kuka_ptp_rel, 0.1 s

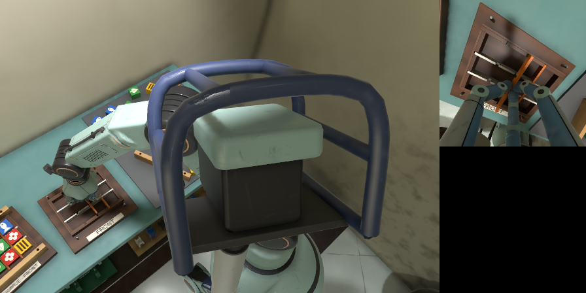R joints -37 32 103 -10 36 133, 402 306 61, 7 2 -100, 3 -100 -2, 0, tips 0 -10 146, 5 4 146, -5 4 145. Torso joints 285. Base. Camera -106 386 1132, 32 -41 -85, -64 -76 12

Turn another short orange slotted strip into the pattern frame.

PTP_REL {A1 0.02, A2 0.12, A3 0.12, A4 -0.09, A5 -0.43, A6 0.02}
GRIP(24.0)
